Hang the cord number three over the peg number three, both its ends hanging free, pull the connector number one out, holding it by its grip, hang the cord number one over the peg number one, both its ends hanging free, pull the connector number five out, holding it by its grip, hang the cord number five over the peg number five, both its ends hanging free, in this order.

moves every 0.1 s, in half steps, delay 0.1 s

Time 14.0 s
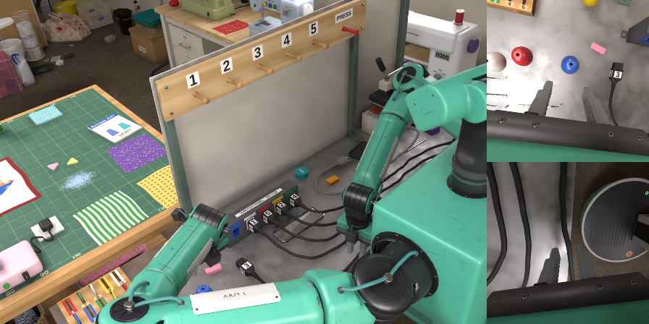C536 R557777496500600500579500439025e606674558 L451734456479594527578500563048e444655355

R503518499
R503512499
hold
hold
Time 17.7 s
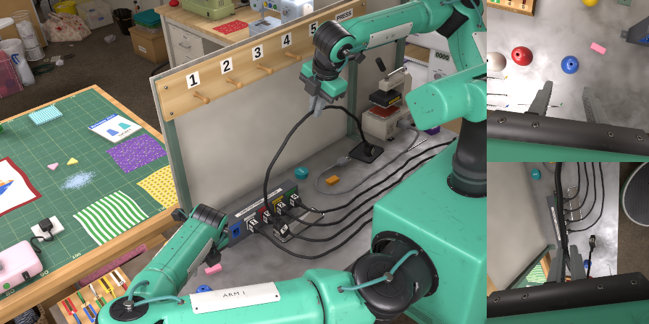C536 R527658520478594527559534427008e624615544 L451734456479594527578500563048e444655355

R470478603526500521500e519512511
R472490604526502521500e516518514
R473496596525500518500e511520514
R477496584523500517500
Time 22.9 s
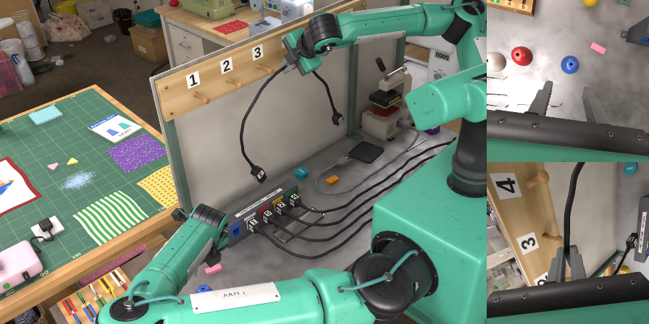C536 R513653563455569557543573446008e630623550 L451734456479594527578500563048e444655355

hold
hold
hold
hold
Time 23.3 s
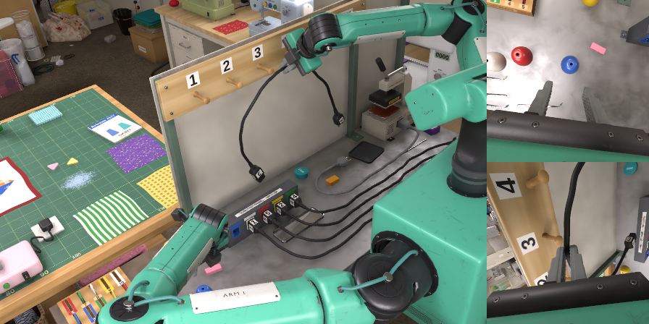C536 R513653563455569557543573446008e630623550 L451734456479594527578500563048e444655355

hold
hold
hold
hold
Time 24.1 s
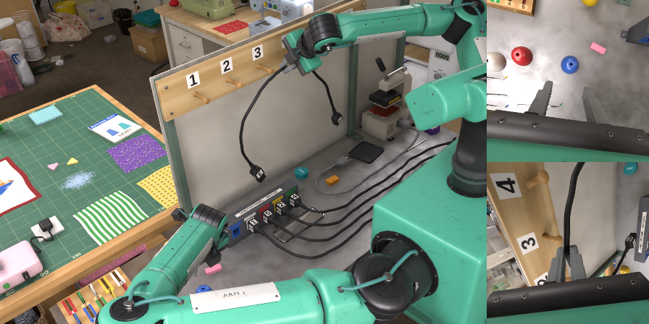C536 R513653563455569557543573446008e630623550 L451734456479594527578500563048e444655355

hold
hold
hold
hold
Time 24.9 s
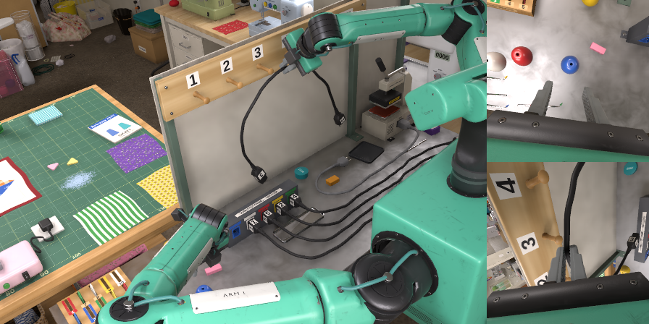C536 R513653563455569557543573446008e630623550 L451734456479594527578500563048e444655355

hold
hold
hold
hold
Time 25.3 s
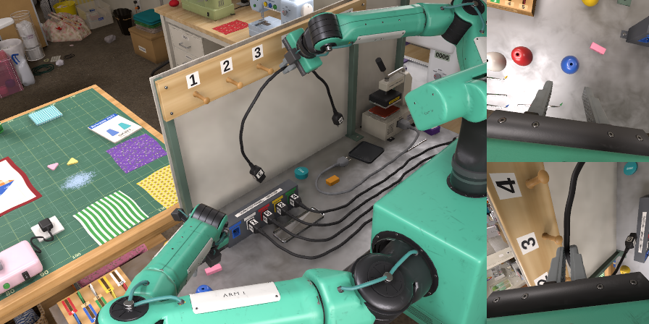C536 R513653563455569557543573446008e630623550 L451734456479594527578500563048e444655355

hold
hold
R496498505
R490500513
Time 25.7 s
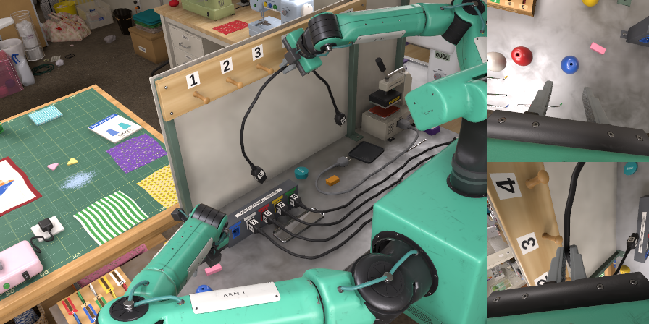C536 R513653563455569557543573446008e630623550 L451734456479594527578500563048e444655355

R481502522
R478502529502498501500e478504501
R475502530
R476500528
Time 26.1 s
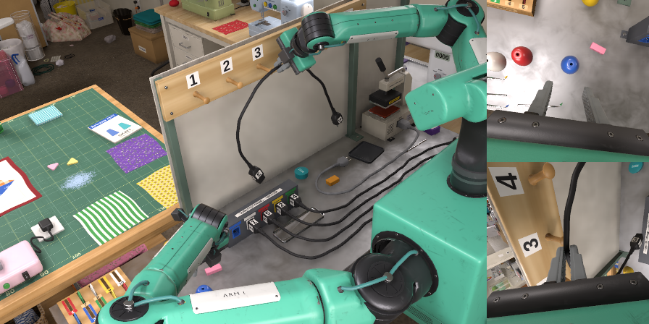C536 R508654568454568557543573447008e626624550 L451734456479594527578500563048e444655355

R478498529
R478496529
R474498528
R472498527502502501500
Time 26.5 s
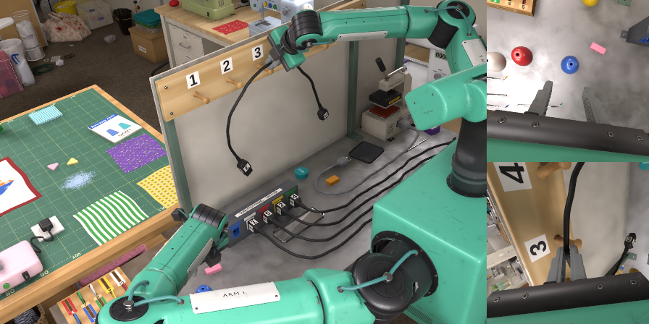C536 R502654574454568557543573447008e621625550 L451734456479594526578500563048e444655355

R471500520502504501500
R473504510
R480508500500504500500
R488508492500506500500
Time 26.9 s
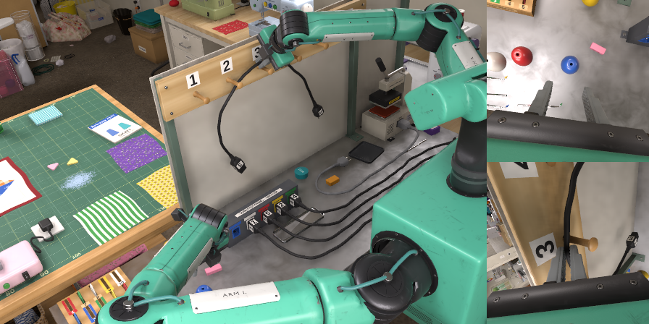C536 R494656579455568558542573446008e612626549 L451734456479594527578500563048e444655355

R493504490502504501500
R496502494501502503500
R502500496499502502500
hold
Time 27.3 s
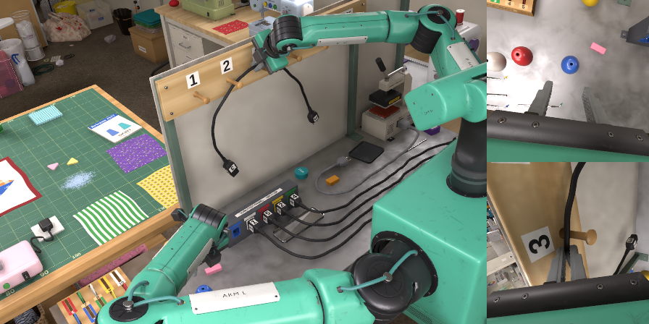C536 R492657578457568559540573445008e610626549 L451734456479594527578500563048e444655355

R503498499500500500500
hold
hold
hold
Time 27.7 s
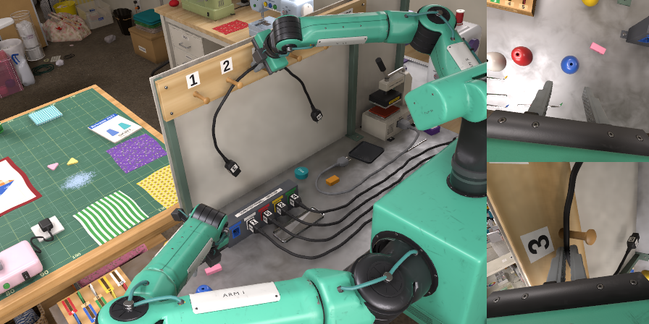C536 R492657578457568559540573445008e610626549 L451734456479594527578500563048e444655355

hold
hold
hold
hold
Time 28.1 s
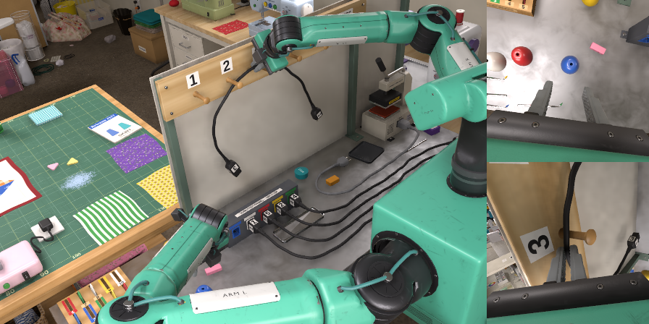C536 R492657578457568559540573445008e610626549 L451734456479594527578500563048e444655355

hold
hold
hold
hold
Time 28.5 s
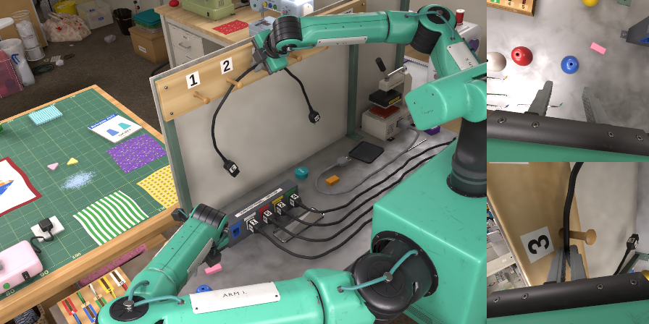C536 R492657578457568559540573445008e610626549 L451734456479594527578500563048e444655355

hold
hold
hold
hold
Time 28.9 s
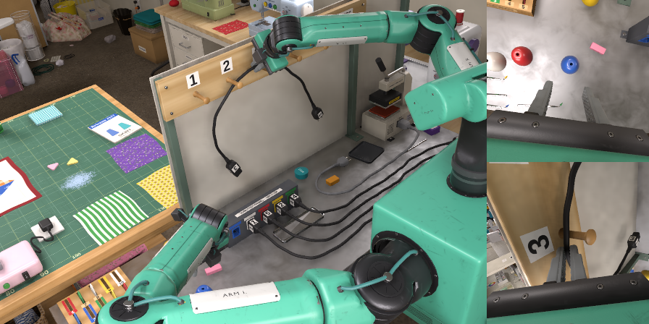C536 R492657578457568559540573445008e610626549 L451734456479594527578500563048e444655355

hold
hold
hold
hold
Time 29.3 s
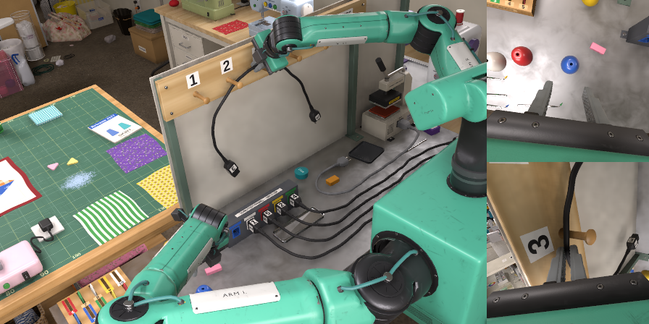C536 R492657578457568559540573445008e610626549 L451734456479594527578500563048e444655355

hold
R503500499500500500511
hold
hold
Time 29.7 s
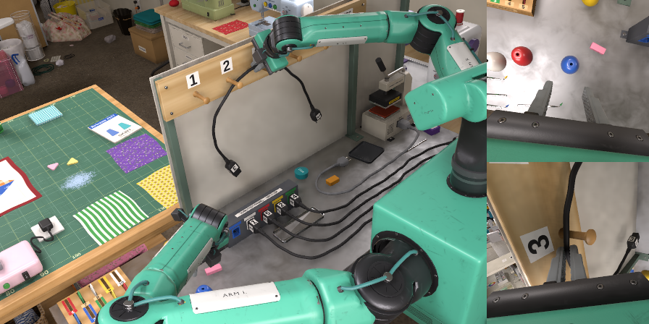C536 R492657578457568559540573445010e610626549 L451734456479594527578500563048e444655355

hold
R505498498
R507494494
R509490491
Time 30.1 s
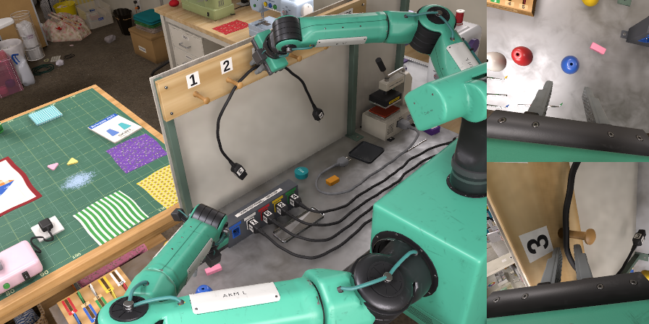C536 R492657577457568559540573445019e610626549 L451734456479594527578500563048e444655355

R516488479498500499500
R529486465496500498507e517486497
R546492448494498495500e530482496
R562502436491498491500
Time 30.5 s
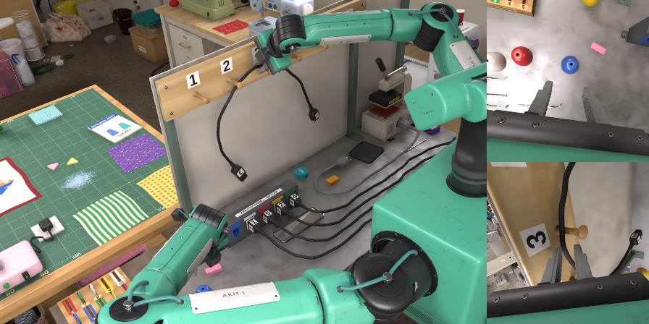C536 R495655573457569558540572444026e613624548 L451734456479594527578500563048e444655355

R571518432489498490500
R574532431487496490500
R576542431487496490500
R575544433487498490500e543506507
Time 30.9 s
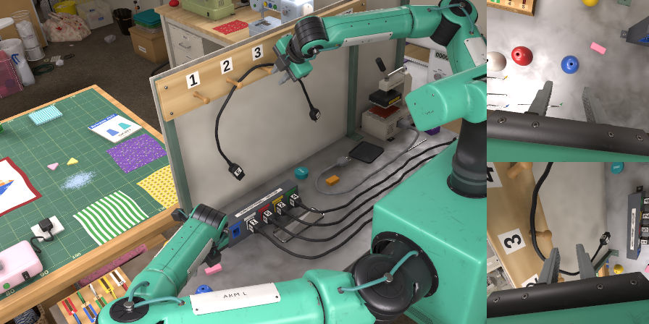C536 R512660556461577551547564439026e626623550 L451734456479594527578500563048e444655355

R575544433485498489500e540504505
R576546431485498489500
R576548431487498490500
R571552436488498488500 L504498502
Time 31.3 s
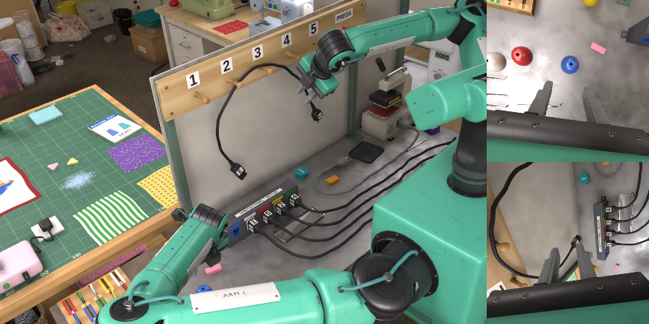C536 R528670542467584543553554434026e635625551 L451734456479594527578500563048e444655355

R561562449486496487500 L510500511501500503500
R548576463485496489500e516528512 L517504525
R539592478485498489500e509534515 L530510549504500502500
R531602486487498490500e502542519 L543514568505500504500
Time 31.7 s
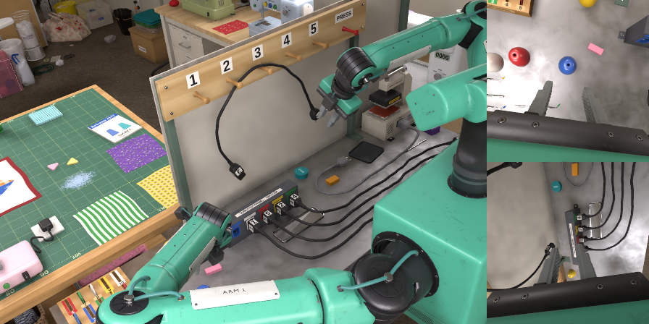C536 R540685532473590534558543431026e640631554 L454735460478594527578500563048e443654363

R527604490487498490500e498546519 L550516578505500504500
R527602490487498490500e498550519 L553516582505500504500
R527600488487496490500e499548517 L553514582505500504500
R527600488487496490500 L553514582505500503500
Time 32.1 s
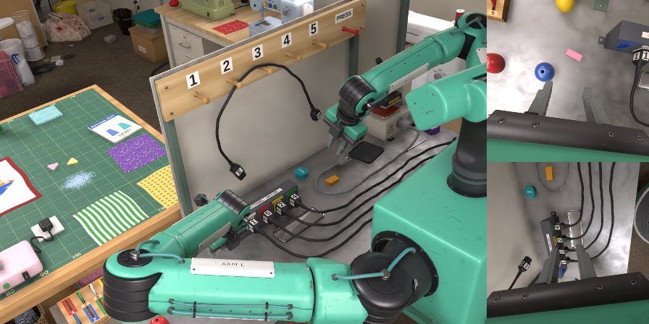C536 R545706530480594526562533429026e639638557 L463738476475592530578501563048e441653381

R527600488489498490500 L553516580505502503500
R527602488489498490500 L553516582506502505500
R526600488487496490500e495550511 L551516581506500505500e525514604
R526600488486496491500e491548509 L550518578505500503500e531514596
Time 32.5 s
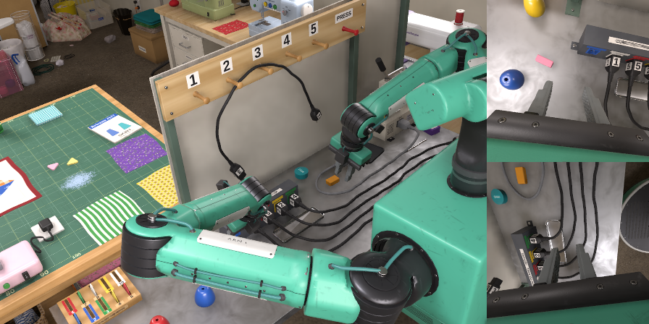C536 R552732527488598515566519428026e638653561 L475743497472590534578501563048e446656410

R526600488488498492500e494552508 L543524575505500503500
R526600488489498490500e488554508 L535532567506500505500
R525594489489498490500e487552505 L522540557
R523588489489498490500e491550505 L513544548505502503500
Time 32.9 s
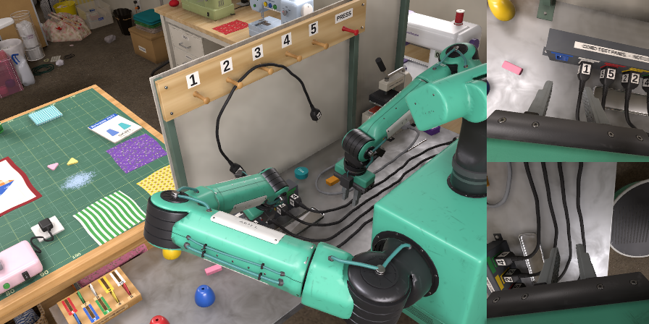C536 R557752525494600507569509428026e637661562 L483748512470588536578501563048e451660424

R518566491492498494500e488536501 L508538530505500503500
R510540493495498496500e495524502 L503522517504500502500
R505518494e497516501 L501508507
Re496502500
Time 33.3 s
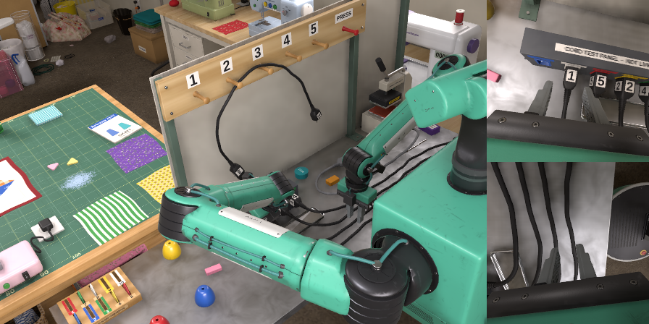C536 R561768524500600500570500429026e635670562 L485757521468587539578500563048e455666432

hold
hold
hold
hold
R498498499 L498500495
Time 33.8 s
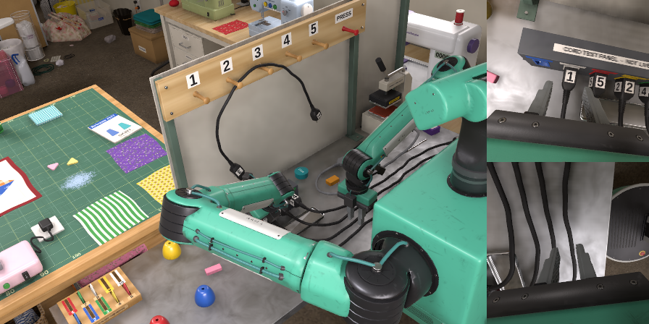C536 R561768524500600500570500429026e635670562 L485757521469587539578500563048e455666432

hold
hold
L499498497
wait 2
R502508496 L498508504
